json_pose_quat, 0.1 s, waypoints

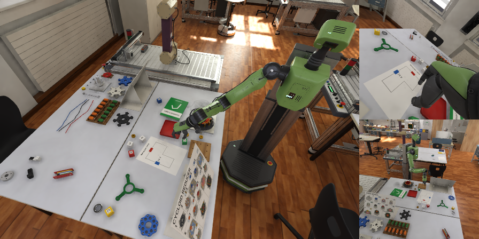R 570 -484 902, 0 0 -100, 44 -90 0, 23, tips 15 20 125, 15 73 125, 6 44 74, -10 41 66. Base. Camera 1137 -154 1789, -58 -34 -74, -54 84 3
{"arm": {"position": [0.570, -0.484, 0.902], "rotation": [0.001, 0.974, 0.226, 0.002], "gripper": 0.023, "thumb": [0.015, 0.020, 0.125], "index": [0.015, 0.073, 0.125], "middle": [0.006, 0.044, 0.074], "ring": [-0.010, 0.041, 0.066]}, "base": [0.000, 0.000, 0.000]}

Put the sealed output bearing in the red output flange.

{"arm": {"rotation": [0.002, 0.974, 0.224, 0.003], "middle": [0.006, 0.043, 0.073]}, "base": [0.064, -0.001, -0.030]}
